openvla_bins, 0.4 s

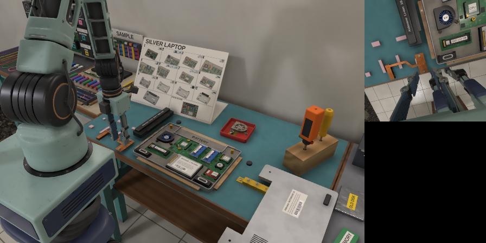R -225 56 1064, 2 82 57, 81 32 -48, 42. Base. Camera 709, -2 -83 -56

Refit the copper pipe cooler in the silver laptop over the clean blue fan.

122 142 135 128 128 128 77 128 128 128
